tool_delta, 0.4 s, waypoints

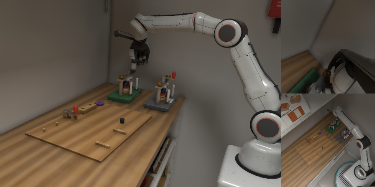R -13 301 1289, -1 100 1, 4 -1 100, 12, tips 23 41 155, 25 88 157, 9 62 91, -14 58 81, -31 59 73. Base. Camera 1276, 3 31 95, 100 -9 0

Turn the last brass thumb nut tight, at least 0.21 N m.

R500501499500499503504t501496500i500503500m500500501r500500500l501499501 B500500500
